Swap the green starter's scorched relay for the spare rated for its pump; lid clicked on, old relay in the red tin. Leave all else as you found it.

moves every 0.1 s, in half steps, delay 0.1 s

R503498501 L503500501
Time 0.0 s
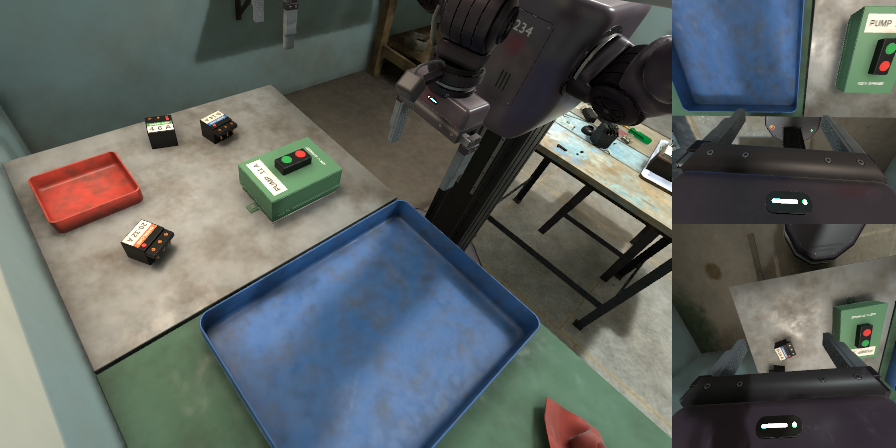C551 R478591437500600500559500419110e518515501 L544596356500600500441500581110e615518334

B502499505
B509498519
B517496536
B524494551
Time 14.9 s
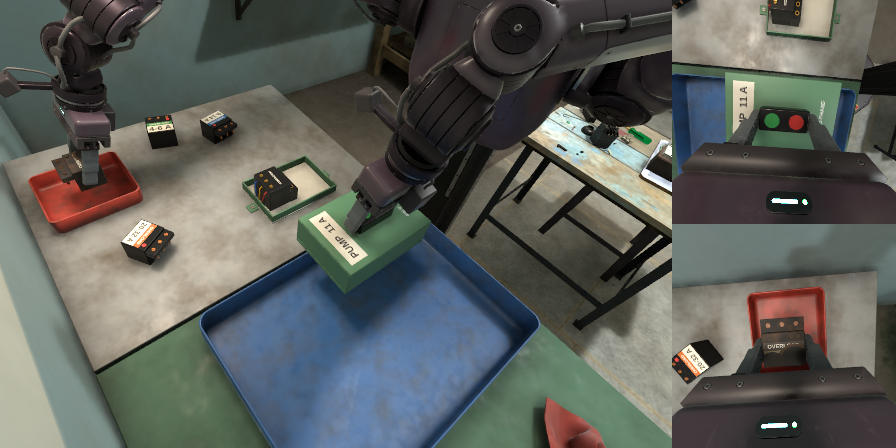C551 R404629365477595479434501575054e469543435 L525606335484597519576500565068e613515335

R503512501
R503530501
R503538501
R504536500
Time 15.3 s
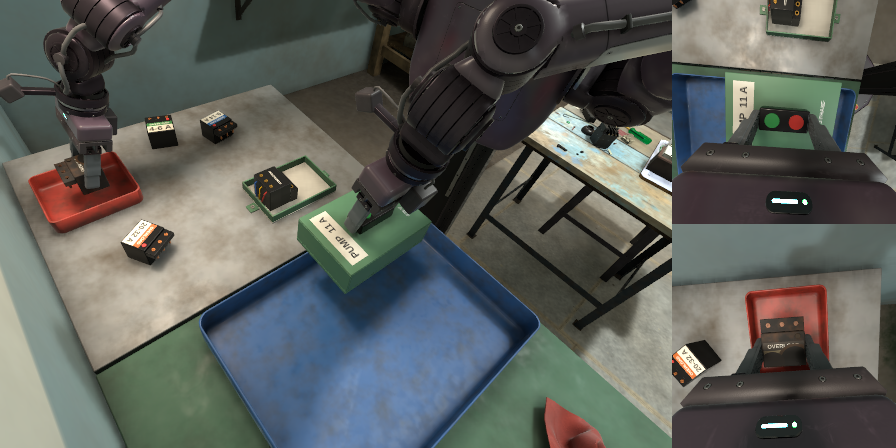C551 R404632365477595479434501575054e469544435 L525606335484597519576500565068e613515335

R505528502
R505520502500500500520
R503510503
hold
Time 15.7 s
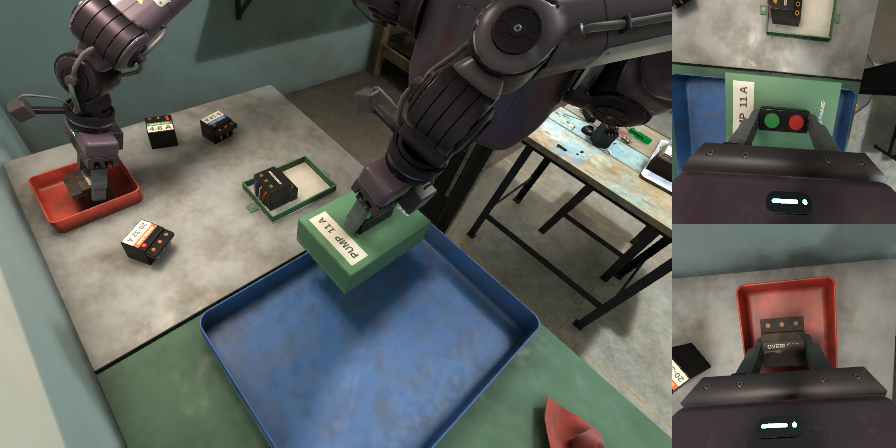C551 R404640365477595480434501576054e468548434 L525606335484597519576500565068e613515335

R503498501
hold
hold
hold
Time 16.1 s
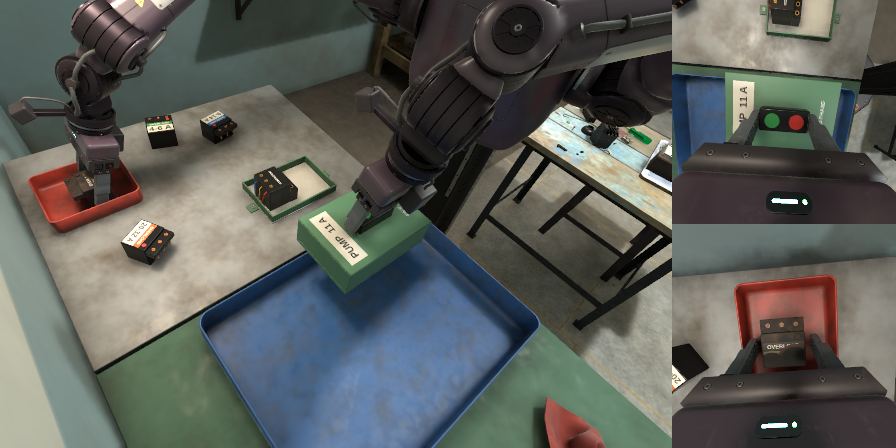C551 R404640365477595479434501576074e468548434 L525606335484597519576500565068e613515335

hold
R504472500
R505446502500498500500
R513426512500488500500
R523424526500476500500
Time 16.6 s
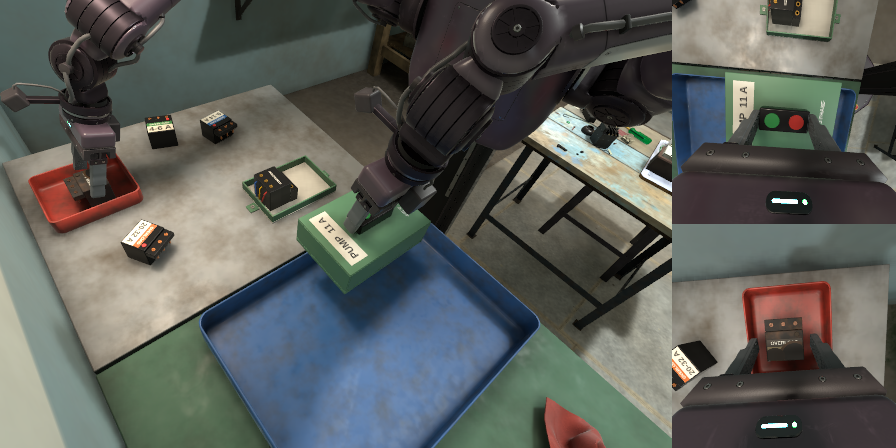C551 R404633365478595479433501574074e469545435 L525606335484597519576500565068e613515335

R538444543500458500500e503468563
R550470558500442500500e499482582
R557488564500434500500
R560498567502432499500
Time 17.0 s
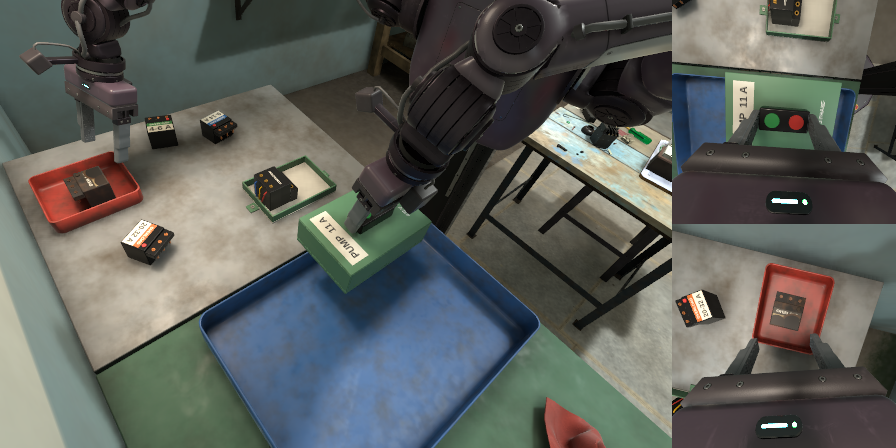C551 R414623377488595471408500540074e470536455 L525606335484597519576500565068e613515335

R562500566502434499500
R563500568499434498500
R561500571499432498500
R560500571502432499500
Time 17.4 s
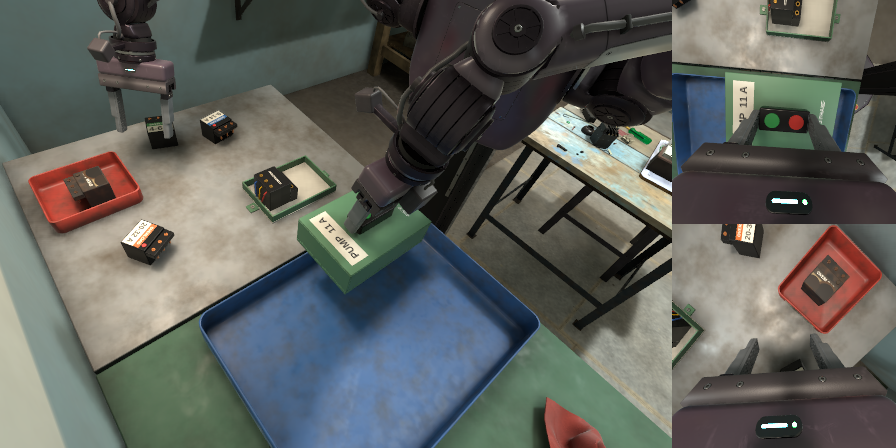C551 R427623391503595468400500490074e473536471 L525606335484597519576500565068e613515335

R560500571502434499500e516494537
R560500571502434499500e517492534
R558500574500434500500
R558502574500434500500
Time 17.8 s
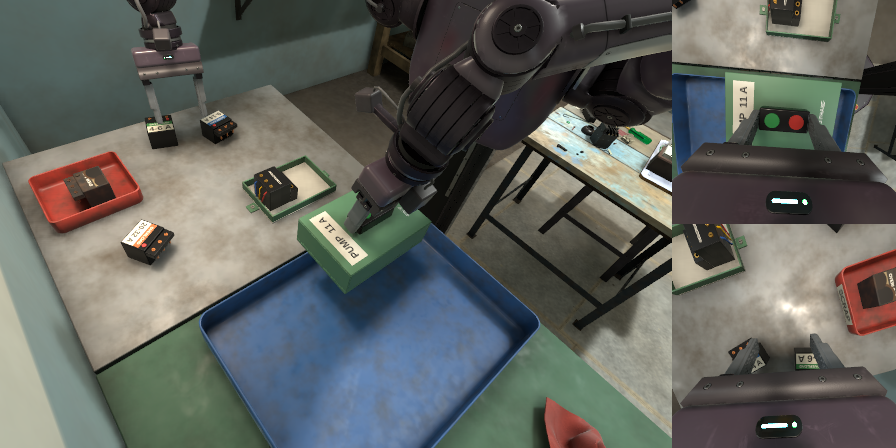C551 R438623405516595473414500448074e476535478 L525606335484597519576500565068e613515335

R555510571502444499500
R547518561502458499500
R531526542502476499500
R518526523
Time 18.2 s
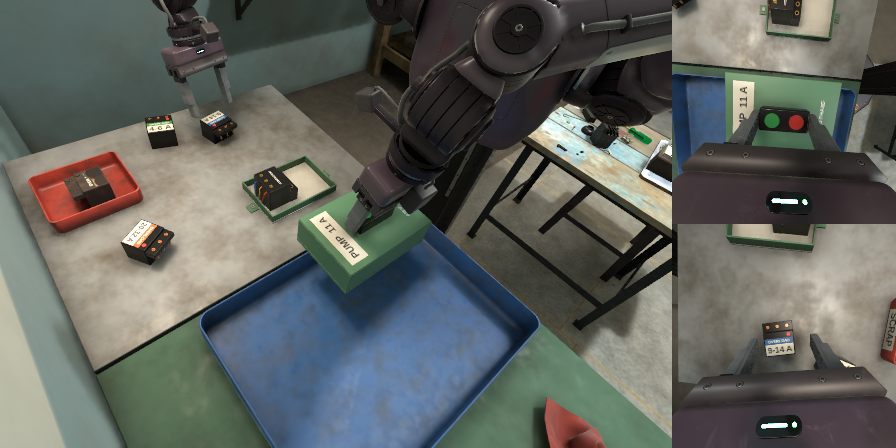C551 R449627418525595481439500421074e482531484 L525606335484597519576500565068e613515335

R508516510
hold
hold
hold
R500514500
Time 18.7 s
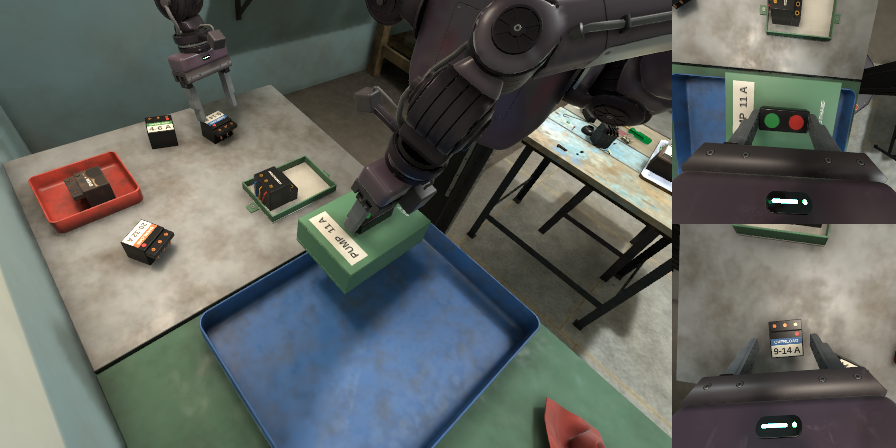C551 R450630420525595482440500420074e482532485 L525606335484597519576500565068e613515335

R499532498
R500540500
R500538500501500502500
R503530501
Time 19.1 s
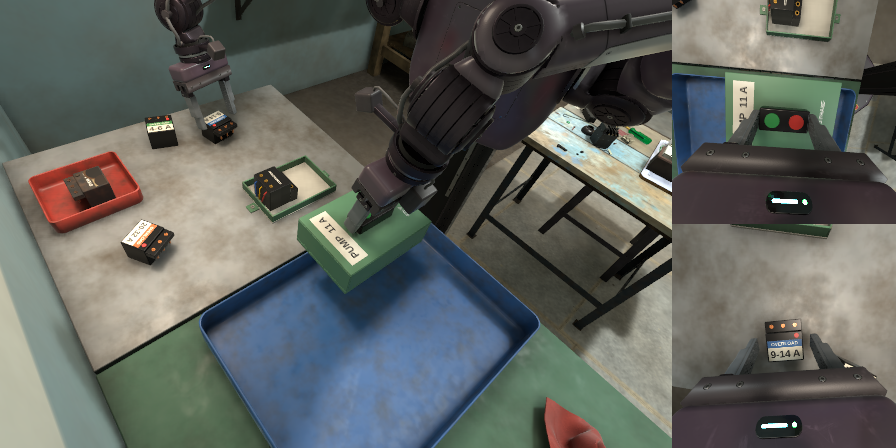C551 R449637420526595482440501420074e478535483 L525606335484597519576500565068e613515335

R503520501
R503510501
hold
hold
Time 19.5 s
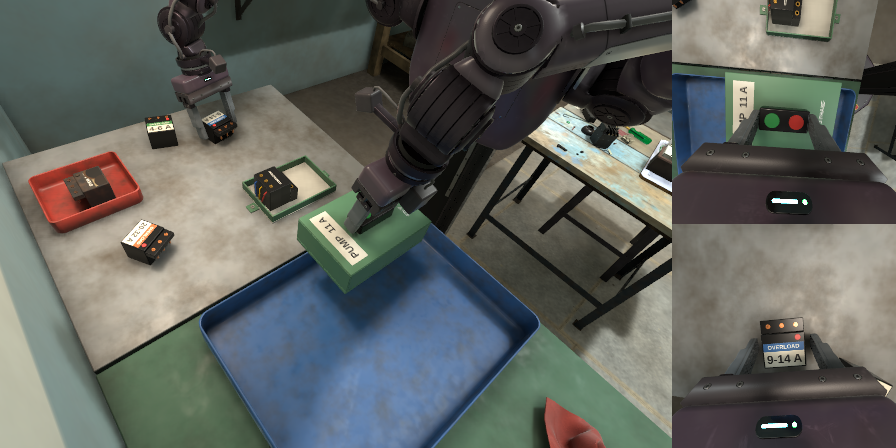C551 R449641419525595482440501420074e477537483 L525606335484597519576500565068e613515335

R503496501500500500460
R503496501500500500460
R503498501498500501460
R503498501498500501460
R503498501500500500460
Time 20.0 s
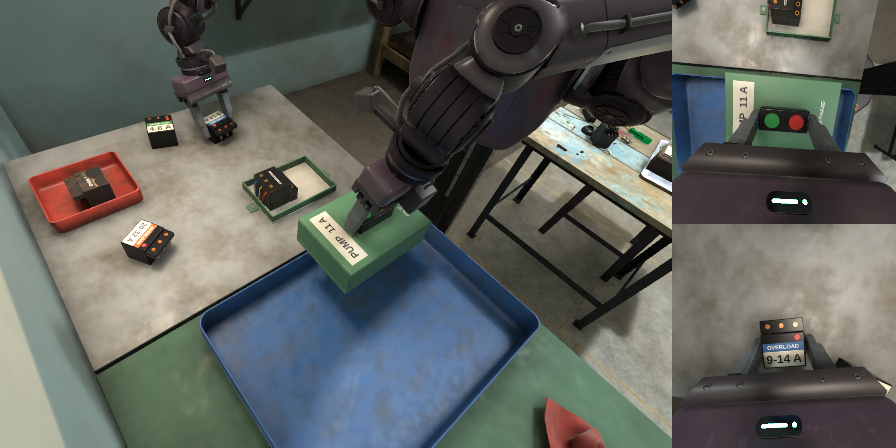C551 R449641419525595482440500420054e477537483 L525606335484597519576500565068e613515335

R503498501500500500490
R503498501500500500490
R504498500500500500490
hold
hold
R503498503
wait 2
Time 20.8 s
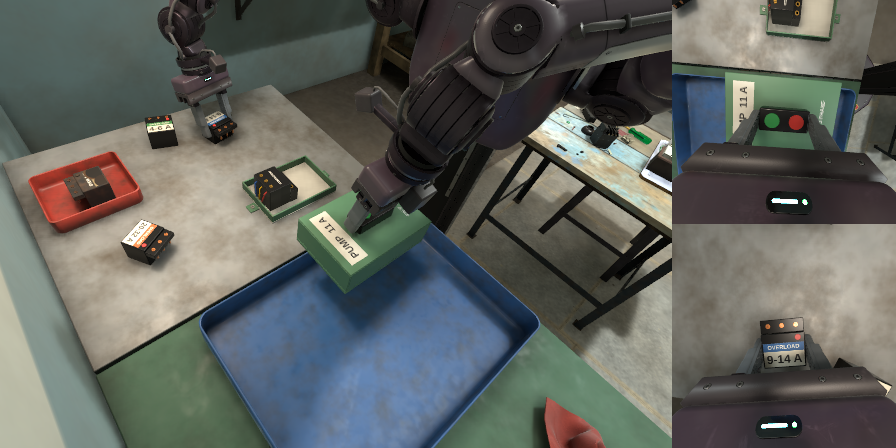C551 R449641419525595482440500420054e478537483 L525606335484597519576500565068e613515335

R503472501
R504444500500504500500
R507422495501522502500
R514418491500544500500
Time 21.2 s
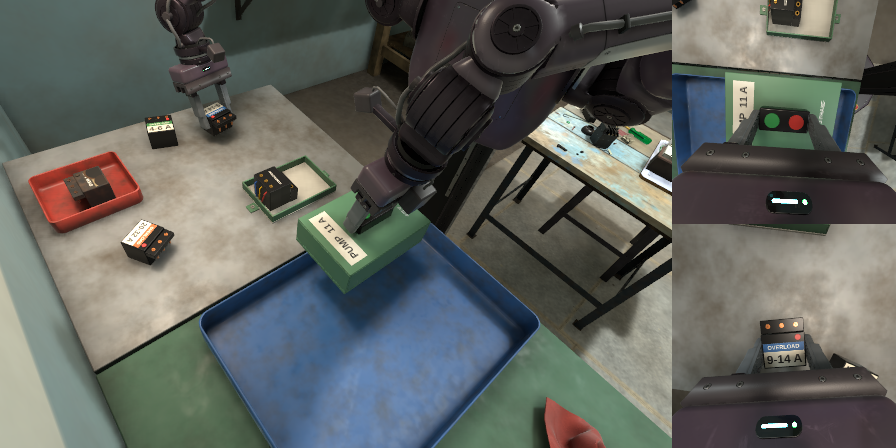C551 R450631419523595480435500424054e481533486 L525606335484597519576500565068e613515335

R534432476500558500500
R554456462500566500500
R566478453500568500500
R569490450500568500500
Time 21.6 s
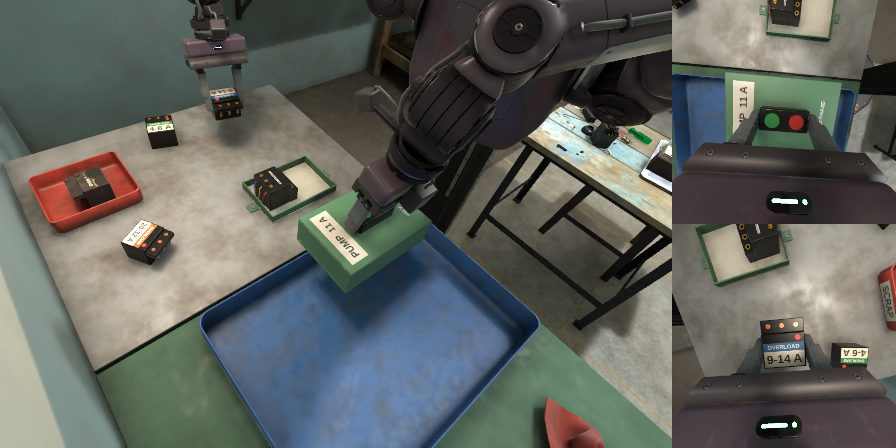C551 R458621413513595472410500457054e487535495 L525606335484597519576500565068e613515335

R569496450500568500500
R569498452499568498500
R564498456497562499500
R558496461498558501500e472490455
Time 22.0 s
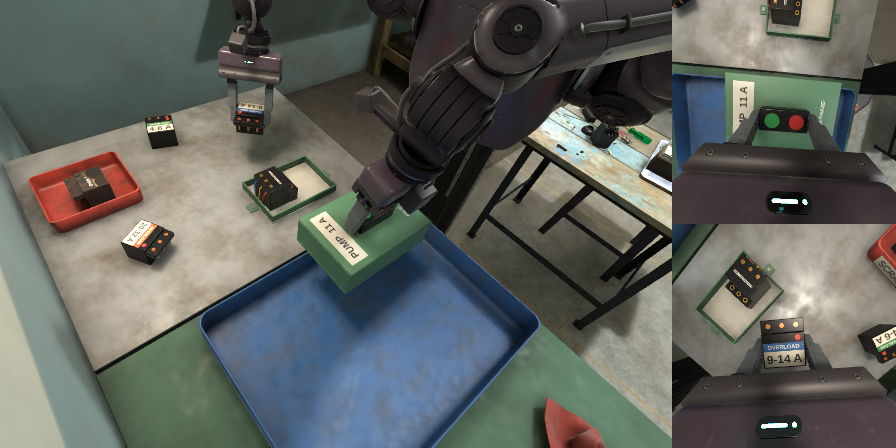C551 R474621400496595469401500512054e482543495 L525606335484597519576500565068e613515335

R558496461500560500500e485432427
R567498457500564500500e494402395
R572500453499566498500e503408368
R572506453499568498500e503426353
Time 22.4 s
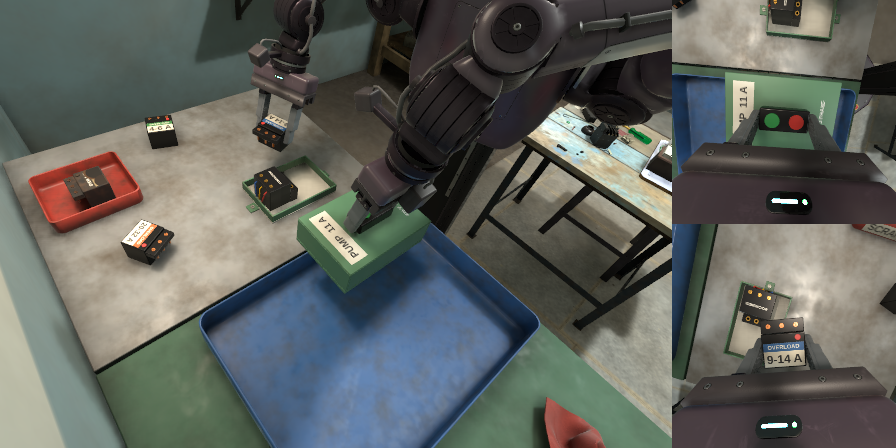C551 R485621393483595474414499552054e480530482 L525606335484597519576500565068e613515335

R560520460497554499500e493470365
R541540473497528499500e478516397
R521550488e470542432
R507548495e467548459
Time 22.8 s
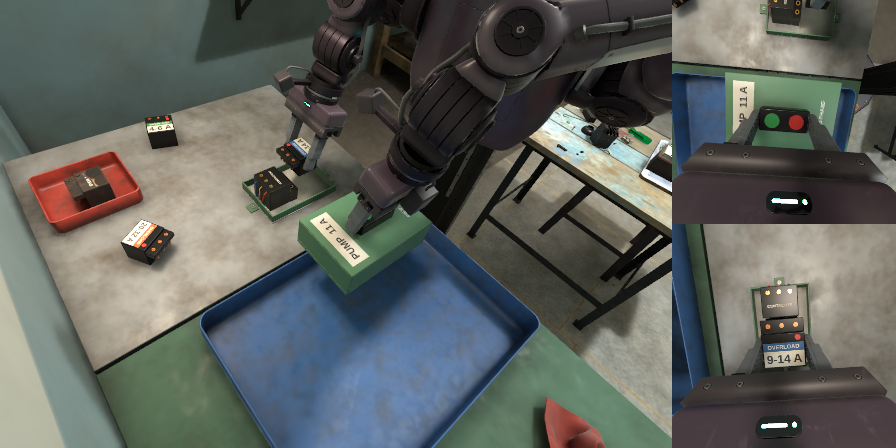C551 R496628385477595480435500576054e479522454 L525606335484597519576500565068e613515335

R502536499e475542475
R501524502
R503514501
hold
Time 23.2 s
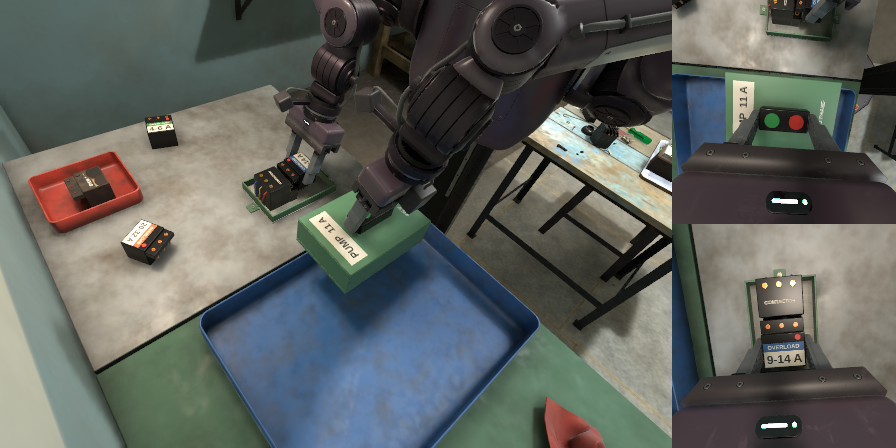C551 R496636385477595480435501576054e473530448 L525606335484597519576500565068e613515335

hold
hold
R501498502
R500502500
R502506499501502502500
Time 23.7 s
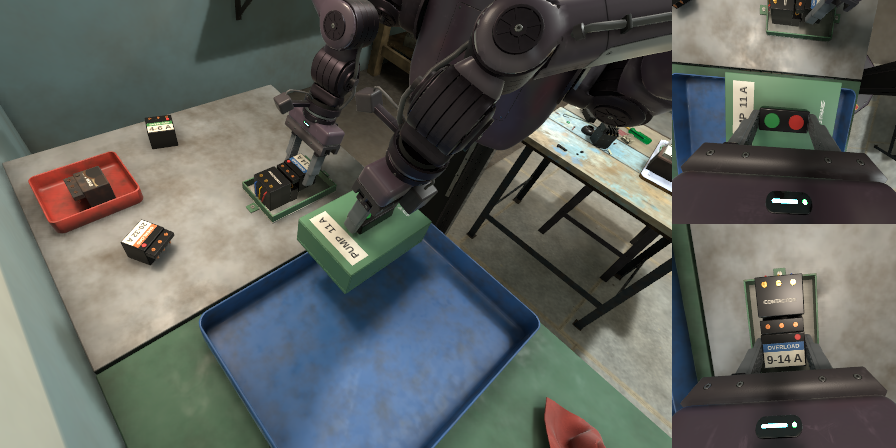C551 R496637384477595480435501576054e473531447 L525606335484597519576500565068e613515335

R502506499
R502506499
R503508501
R503508501
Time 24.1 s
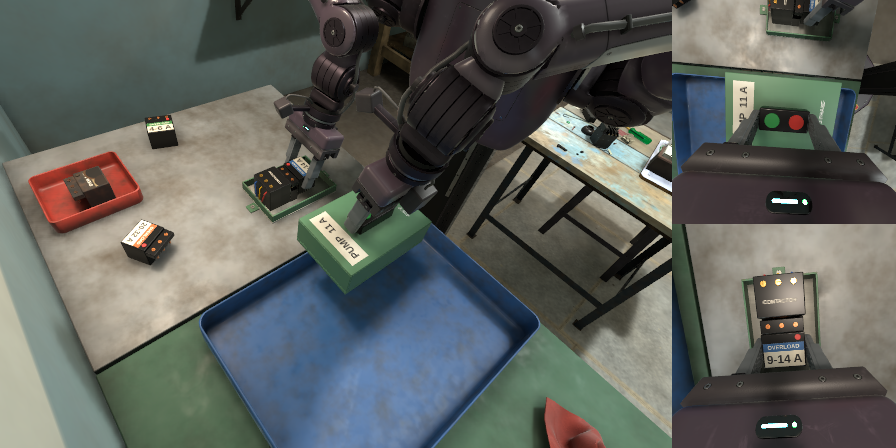C551 R496638384476595480435500576054e473531445 L525606335484597519576500565068e613515335

R503506501
R503506501
R503508501
R503508501
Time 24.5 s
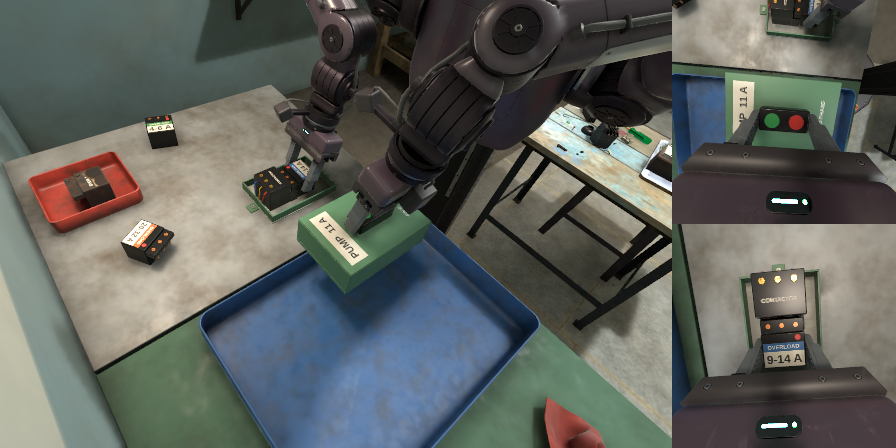C551 R496640384476595480435500576054e473532444 L525606335484597519576500565068e613515335

R503498501
hold
hold
hold
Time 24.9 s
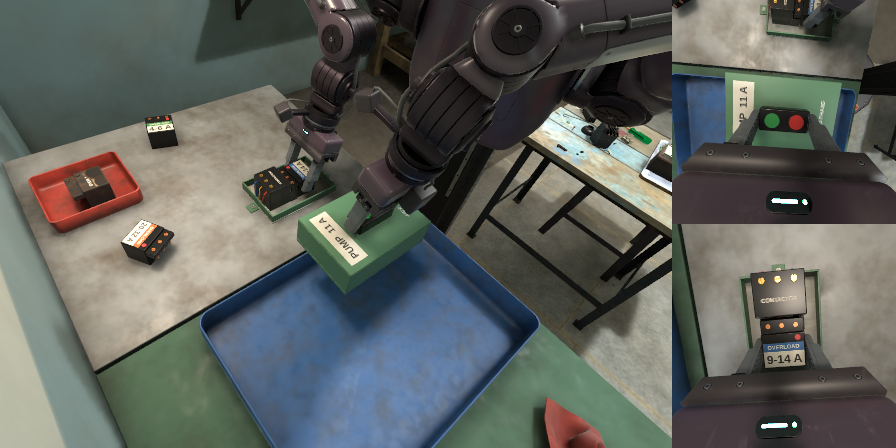C551 R496640384476595480435500576054e473532444 L525606335484597519576500565068e613515335

hold
hold
R503498501500500500520
hold
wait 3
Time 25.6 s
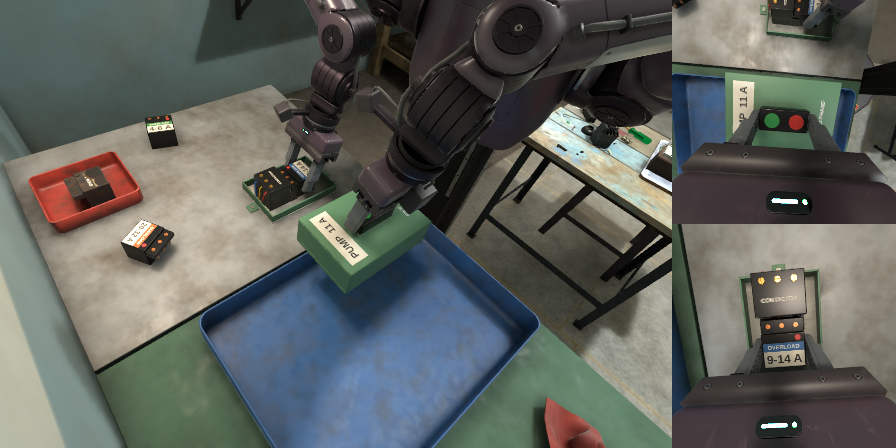C551 R496640384476595480435500576063e473532444 L525606335484597519576500565068e613515335

hold
R503488501
R503464501
R498440501
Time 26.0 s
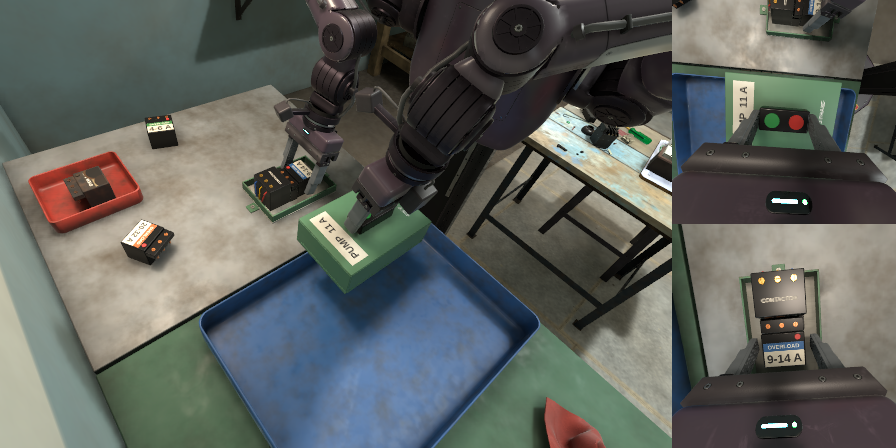C551 R496638384476595480435500576074e474530446 L525606335484597519576500565068e613515335

R489418504
R468416512
R437436524e495524592
R413460531500500500536e493540593 L495498510
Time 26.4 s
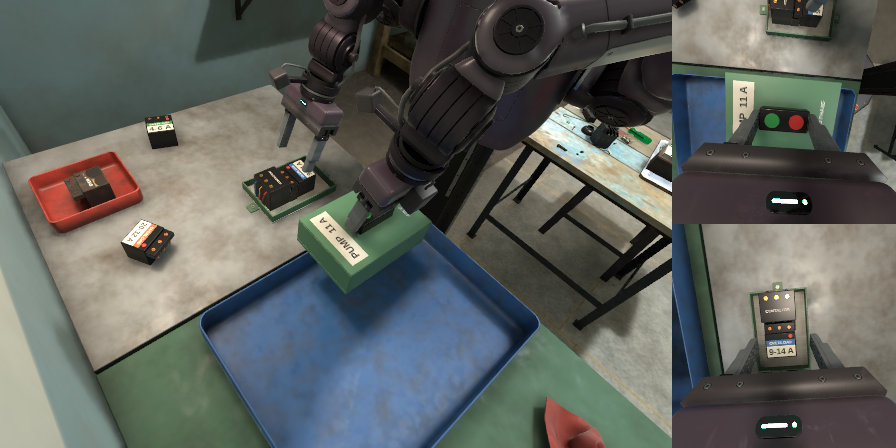C551 R491622386476595480435500576074e475529463 L526606335484597519576500565068e613515335

R402474535e502536583 L481500529
R400480536e509526569 L468500551
R401484538e517512556 L459500571
R400484536e523494543 L451502583
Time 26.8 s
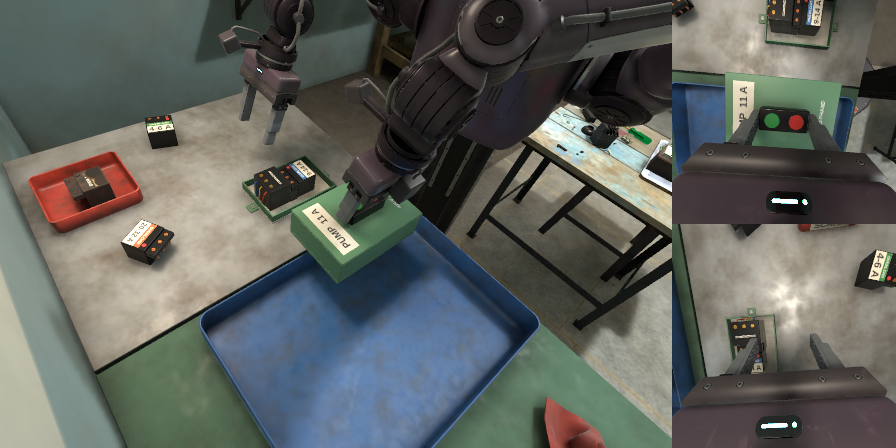C551 R472617392477595480435501576074e476536478 L521606341485597519576500565068e609515336

R400482536e518496530 L446502587
R404482535 L446502589
R413484531 L445502590
R429486527 L445504590
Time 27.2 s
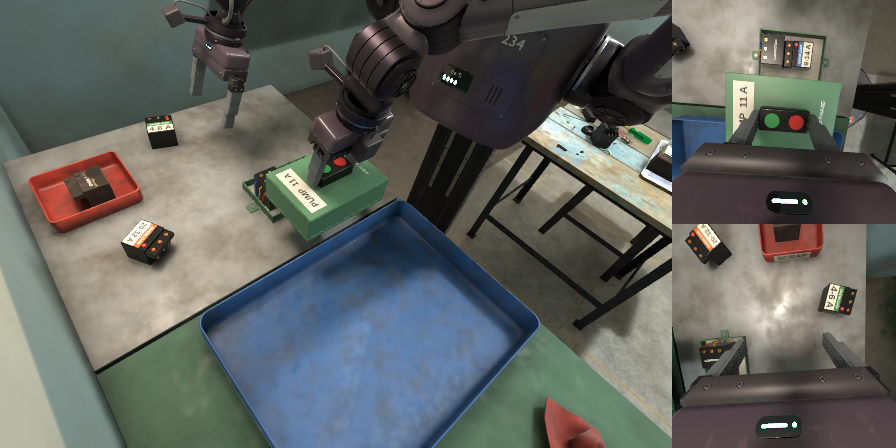C551 R447613401477595480435501576110e479538487 L507607362485597519576500565068e593518343

R448488520 L446506587
R469492514 L455518577e440520544
R488494507 L470538555
L484552532
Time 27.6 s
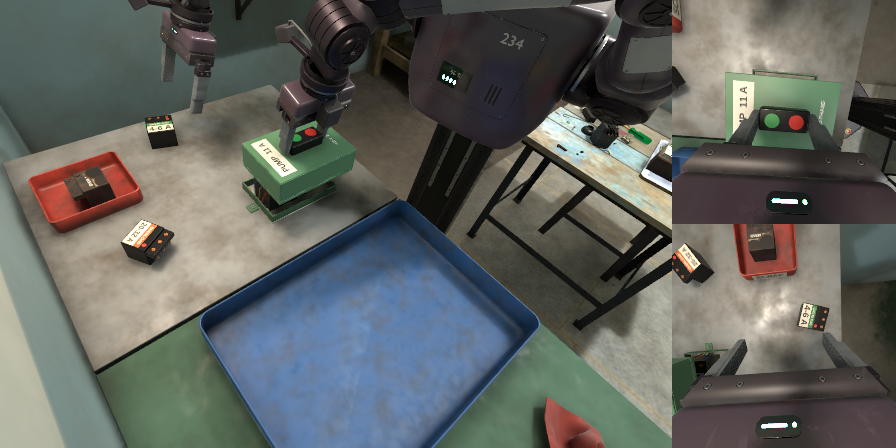C551 R437612405477595480435500576110e479539488 L496611380485597518576500565068e581522351

L496554512
L503546501
L504532499
L502518499
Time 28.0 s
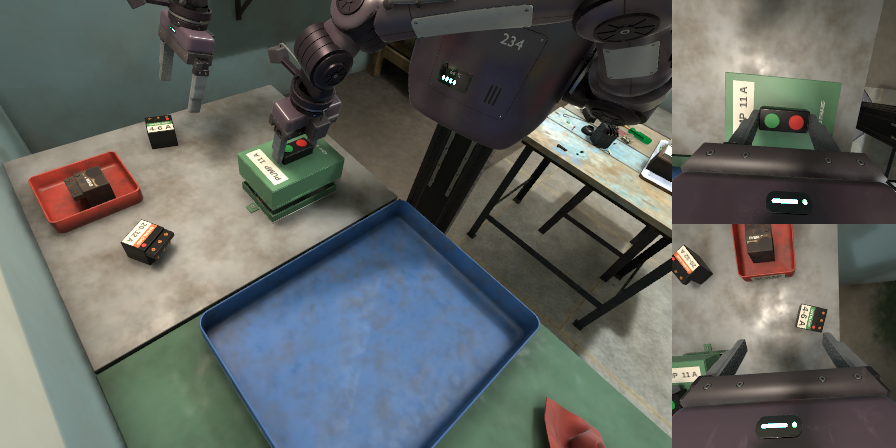C551 R437611405476595480435500576110e479538488 L494623383484597519576500565068e577528351

L503504501
hold
hold
hold
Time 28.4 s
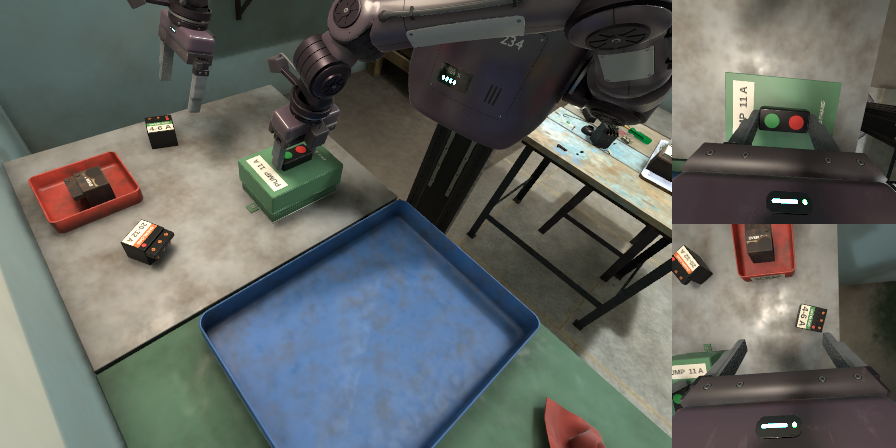C551 R437611405476595480435500576110e479538488 L494624383484597519576500565068e576528350

L502500499
R503498501 L502504499
L503506501
L504508500
